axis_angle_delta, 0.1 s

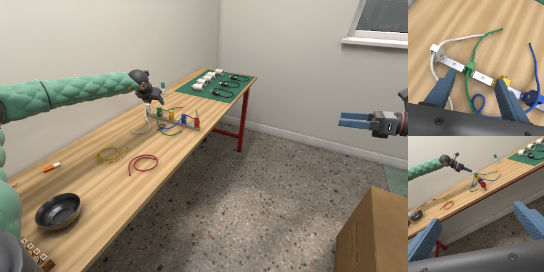R 859 -89 1066, 10 97 -20, 96 -15 -24, 110. L 890 718 933, 61 15 -78, 24 -97 0, 60. Camera 141 44 1407, 72 38 -58, 46 -89 0

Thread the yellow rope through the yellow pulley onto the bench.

right position: 0.0 0.0 0.0
left position: -5.7 -0.5 -0.9; rotation: -0.30 0.93 0.21 2.7
